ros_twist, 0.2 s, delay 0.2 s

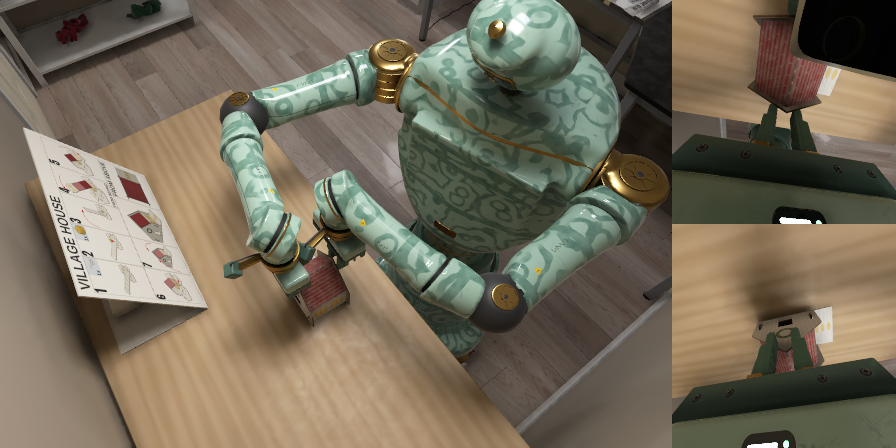R 518 -153 117, -2 2 -100, -31 -95 -1, 20. L 412 -118 116, 3 -1 -100, -31 -95 0, 20. Base. Camera 735 143 931, -40 -33 -85, -63 78 0

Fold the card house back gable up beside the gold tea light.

right_twist: {linear: {x: 0.072, y: -0.024, z: 0.080}, angular: {x: 0.00, y: 0.00, z: 0.00}}
right_gripper: {position: 0.059}
left_twist: {linear: {x: -0.076, y: 0.025, z: 0.080}, angular: {x: 0.00, y: 0.00, z: 0.00}}
left_gripper: {position: 0.060}
cmd_vel: {linear: {x: 0.000, y: 0.000}, angular: {z: 0.00}}
